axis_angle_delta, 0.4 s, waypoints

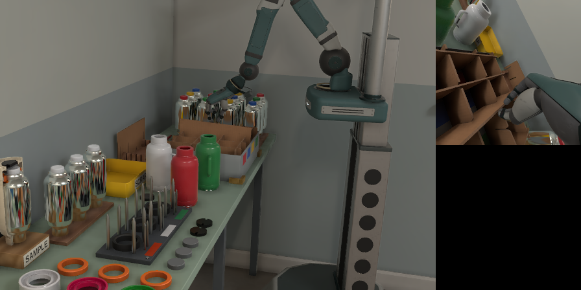R 503 -30 172, 9 -22 -97, 98 22 4, 4, tips 15 33 124, 15 61 126, 6 44 74. Base. Camera 312 2149 689, 8 -96 -27, -100 -9 4

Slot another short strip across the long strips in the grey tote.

position: 4.0 -0.7 0.9; rotation: -0.72 0.67 -0.18 0.3; gripper: 0.5; thumb: 0.0 0.0 0.0; index: 0.0 -0.1 -0.1; middle: 0.0 0.0 0.0
base: 0.0 0.0 0.0
